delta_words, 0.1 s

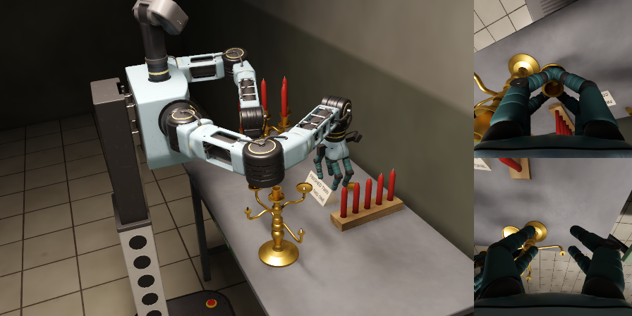R 223 768 1192, 0 100 0, 44 0 -90, 50, tips 19 -33 131, 19 33 131, -19 33 131, -19 -33 131. L 1 853 1348, 0 100 0, 4 0 100, 0, tips 19 4 129, 19 -2 130, -19 -8 129, -19 8 130. Base. Camera 1828, -3 50 87, 100 7 0

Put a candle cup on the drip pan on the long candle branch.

R right 0 tipaway 0 open 1t500500500i500501500m500500500r500500500 L right 1 down 1 near 1 cw 38t499491495i500516491m500515492r500484492
